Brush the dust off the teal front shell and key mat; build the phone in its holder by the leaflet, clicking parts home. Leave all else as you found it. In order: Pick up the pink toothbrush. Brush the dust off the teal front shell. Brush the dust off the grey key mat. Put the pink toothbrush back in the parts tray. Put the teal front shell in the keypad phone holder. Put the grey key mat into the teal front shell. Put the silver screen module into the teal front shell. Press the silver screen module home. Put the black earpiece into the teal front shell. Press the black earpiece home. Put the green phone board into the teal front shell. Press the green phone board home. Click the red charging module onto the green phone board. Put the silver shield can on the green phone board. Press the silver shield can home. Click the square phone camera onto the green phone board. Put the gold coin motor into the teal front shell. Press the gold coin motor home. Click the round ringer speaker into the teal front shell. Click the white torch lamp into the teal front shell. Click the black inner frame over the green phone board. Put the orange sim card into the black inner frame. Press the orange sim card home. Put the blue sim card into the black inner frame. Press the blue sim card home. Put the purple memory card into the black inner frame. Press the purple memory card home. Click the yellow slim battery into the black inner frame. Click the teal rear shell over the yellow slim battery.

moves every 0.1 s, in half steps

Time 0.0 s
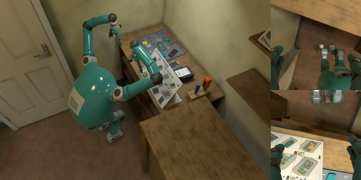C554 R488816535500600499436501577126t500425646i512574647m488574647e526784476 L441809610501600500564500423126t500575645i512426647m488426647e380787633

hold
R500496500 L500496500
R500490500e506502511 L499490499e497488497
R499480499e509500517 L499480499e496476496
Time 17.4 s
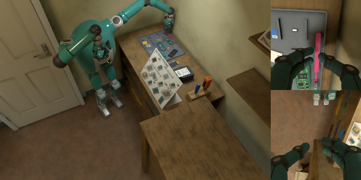C554 R430757502499600500577501564024t500479646i512520647m488520647e370733475 L573848686500600500591500541008t500513645i512488647m488488647e509753671

L503506499
L503512497
L503518497
L503520497
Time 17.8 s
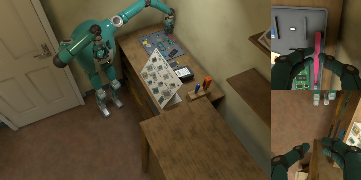C554 R430757502499600500577501564024t500479646i512520647m488520647e370733475 L573851685500600500591500541008t500513645i512488647m488488647e511754669

L503522499
L500524500
L500518500
L500512500
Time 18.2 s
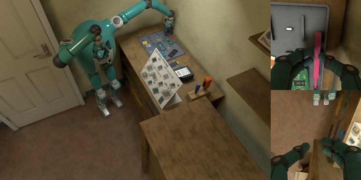C554 R430757502499600500577501564024t500479646i512520647m488520647e370733475 L574855685500600500591500541008t500513645i512488647m488488647e513756667

hold
hold
hold
Lt500496500i500505500m500505500
hold
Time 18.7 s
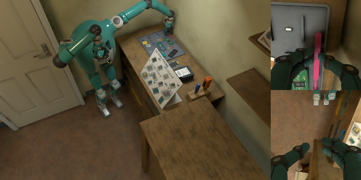C554 R430757502499600500577501564024t500479646i512520647m488520647e370733475 L574856685500600500591500541005t500512645i512490647m488490647e514756666

Lt500496500i500505500m500505500
Lt500495500i500505500m500505500
hold
Lt500498499i500502499m500502499
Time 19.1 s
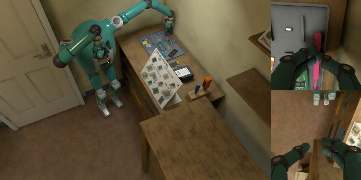C554 R430757502499600500577501564024t500479646i512520647m488520647e370733475 L574855685500600500591500541000t500508646i512494647m488495647e514756666

L501498498t500495498i500504498m500504498
L501494498t500493496i500506497m500506497
L500488500
L499484502
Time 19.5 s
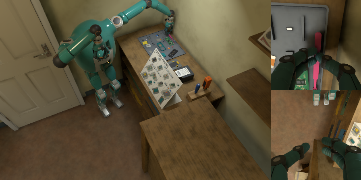C554 R430757502499600500577501564024t500479646i512520647m488520647e370733475 L574854685500600500591500541000t500508645i512495647m488495647e513756667

L500482500
L501480498
L500482500
L500488500
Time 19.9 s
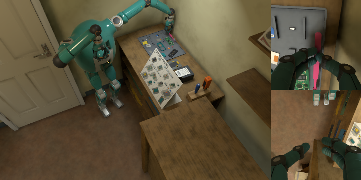C554 R430757502499600500577501564024t500479646i512520647m488520647e370733475 L574850685500600500591500541000t500508645i512495647m488495647e511754669

L500494500
L500498500
hold
hold
hold
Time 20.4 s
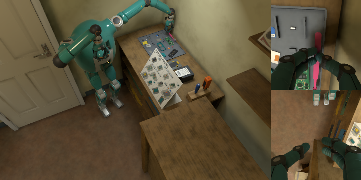C554 R430757502499600500577501564024t500479646i512520647m488520647e370733475 L574849685500600500591500541000t500508645i512495647m488495647e511753669

R508496502506492496500e495494502 L493476486499498502500
R517492501512482492500e489490504 L484450468
R524488500517474488500e493496501 L470436440
R531486499521468483500e502508496 L461432414e445462538
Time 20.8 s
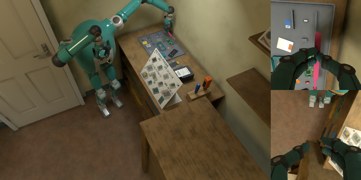C554 R434755503505599510566489574024t500479646i512520647m488520647e369731475 L569838675500600500591500542000t500508645i512495647m488495647e503749676

R536486499522466481500 L456434400
R536484499521466479500 L455436398497502501500
R535486501520468476500 L454440395489506506500
R534486503518468475500 L453440397479512512500
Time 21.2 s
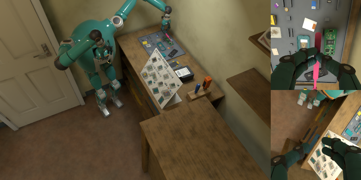C554 R443752503516594529542467584024t500479646i512520647m488520647e372736473 L559824653498600496592503538000t500508645i512495647m488495647e494742681

R535484501518468475500 L454440399471518515500
R535486501517468473500 L454440399466522517500e497510507
R537486502516470470500 L455440398461522517500e502514505
R535486501516472470500 L455440398459522516500e506512501
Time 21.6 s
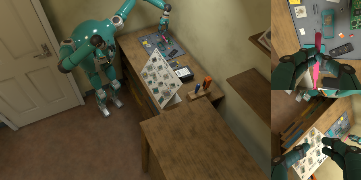C554 R451748504526585545513450586024t500479646i512520647m488520647e375742471 L548810631485595473596521520000t500508645i512495647m488495647e492743682

R535486501514472469500 L455440398459522516500e510510498
R535488501512472468500 L456442396458522514500e512512497
R537486502513474466500 L455440398457522511500
R535488501514476465500 L454440399456520508500
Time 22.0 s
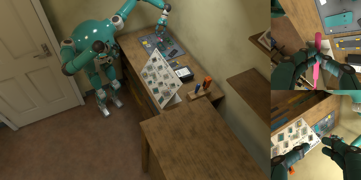C554 R459745504535572560482442580024t500479646i512520647m488520647e380749471 L537797608470581450595532495000t500508645i512495647m488495647e495745682

R535486501512476464500 L455440398456518508500
R535486501511478463500 L455442398456516508500
R537488502511480463500e518530499 L457442398455516506500
R537488502511480461500e520530500 L454442399454514503500
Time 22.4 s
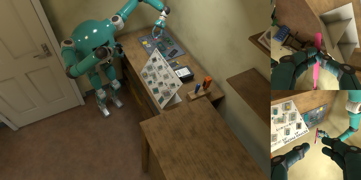C554 R467742505542555572454445569024t500479646i512520647m488520647e385755470 L527783585459560432591531473000t500508645i512495647m488495647e498747680

R535488501510482460500 L454442399454512503500
R535486501509484458500 L454442399454510503500
R537488502509486458500 L455442398455510501500
R537488502509488458500 L455442398453508501500
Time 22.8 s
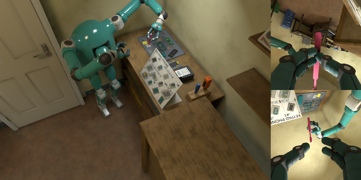C554 R475739506547536580430459559024t500479646i512520647m488520647e390763471 L516769563452534420588520456000t500508645i512495647m488495647e504748675

R537486502509490458500 L455442398453506501500
R535488501509492458500 L455444398453504501500
R534488503507492457500 L453444397456502500500
R537490502507494457500 L455446398461500499500
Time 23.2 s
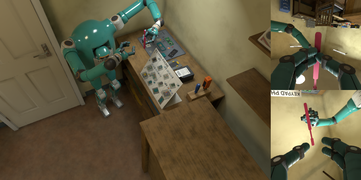C554 R483735506550516585417482552024t500479646i512520647m488520647e397771474 L505756541448507415586505449000t500508645i512495647m488495647e513747664

R532490502507498461500e522526515 L461450409476498500500e535486435
R526492501506500468500e516522512 L466458425
R519492502505500476500e515516511 L474464446
R513498501503500484500 L484480464
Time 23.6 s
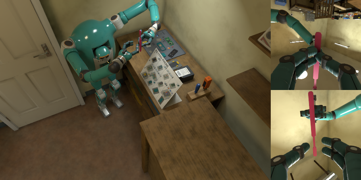C554 R488733507551501586414498551024t500479646i512520647m488520647e402775477 L498747526449501414586501449000t500508645i512495647m488495647e518744651

R506498501 L493488481
R502498501501500498500
hold
R499500502
